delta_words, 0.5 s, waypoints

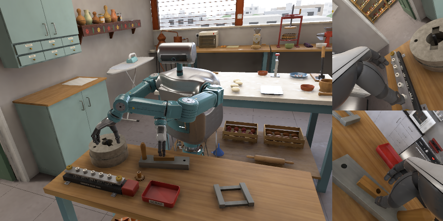R -60 665 988, 0 100 0, -11 0 -99, 45, tips 15 17 125, 21 77 125, 4 77 125. L -313 530 897, 0 100 0, 99 0 -11, 83, tips 15 2 125, 21 -96 125, 4 -96 125. Base. Camera 756, -3 40 92, 100 7 0

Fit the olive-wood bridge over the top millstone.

R down 35 near 1 tipaway 0 close 1t499500500m500500500 L open 1t500500500i500499500 B500500500
